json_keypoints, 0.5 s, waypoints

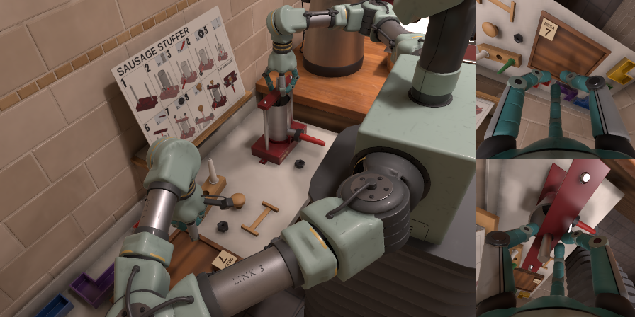R 476 -346 239, 3 0 -100, -100 9 -3, 31, tips 0 -39 146, 12 12 142, -8 13 142. L 409 257 257, 13 -8 -99, -77 62 -15, 17, tips 0 17 146, 14 -9 146, -14 -8 146. Base. Camera 1 602 921, 43 -60 -68, -85 -51 -10
{"right": {"points": [472.5, -346.8, 358.8, 501.9, -348.8, 239.7, 450.8, -344.0, 238.1], "thumb": [0.0, -38.7, 146.5], "index": [11.6, 12.4, 141.7], "middle": [-8.5, 12.8, 141.9]}, "left": {"points": [394.0, 266.2, 375.3, 394.7, 268.4, 253.9, 423.2, 245.5, 259.3], "thumb": [0.0, 16.6, 146.5], "index": [14.1, -8.5, 146.2], "middle": [-14.0, -8.5, 146.4]}, "base": [0.0, 0.0, 0.000]}

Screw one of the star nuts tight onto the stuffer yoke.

{"right": {"points": [473.2, -346.9, 429.1, 517.7, -350.3, 310.5, 436.4, -342.6, 307.9], "thumb": [0.0, -39.2, 146.5], "index": [33.3, 19.8, 146.6], "middle": [-33.0, 20.0, 146.4]}, "left": {"points": [393.8, 266.4, 375.5, 394.8, 268.5, 254.1, 423.0, 245.8, 259.5], "thumb": [0.0, 15.8, 146.5], "index": [13.8, -8.2, 146.5], "middle": [-13.7, -8.1, 146.7]}, "base": [0.1, 0.0, 0.000]}
